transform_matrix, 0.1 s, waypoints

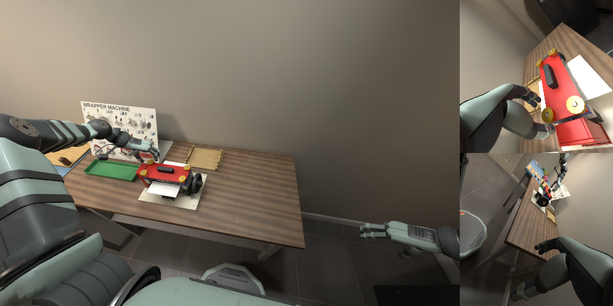R 299 -392 189, 0 0 -100, 42 91 0, 79, tips 13 -7 104, 20 85 106, 5 85 105, -9 34 55. L 477 433 170, -1 0 -100, -42 91 0, 44, tips 13 -11 105, 20 -68 105, 5 -68 105, -8 -34 55. Base. Camera 130 14 685, 65 12 -75, 18 -98 0
right matrix: -0.906 0.424 -0.005 0.299 0.424 0.906 0.002 -0.392 0.005 -0.001 -1.000 0.189; gripper: 0.079; thumb: 0.013 -0.007 0.104; index: 0.020 0.085 0.106; middle: 0.005 0.085 0.105; ring: -0.009 0.034 0.055
left matrix: -0.907 -0.421 -0.005 0.477 -0.422 0.907 0.000 0.433 0.005 0.002 -1.000 0.170; gripper: 0.044; thumb: 0.013 -0.011 0.105; index: 0.020 -0.068 0.105; middle: 0.005 -0.068 0.105; ring: -0.008 -0.034 0.055
base: 0.000 0.000 0.000

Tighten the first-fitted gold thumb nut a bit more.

right matrix: -0.906 0.424 -0.004 0.300 0.424 0.906 0.001 -0.392 0.004 -0.001 -1.000 0.189; index: 0.019 0.085 0.106
left matrix: -0.911 -0.413 0.004 0.476 -0.413 0.911 0.001 0.433 -0.004 -0.001 -1.000 0.155; gripper: 0.045
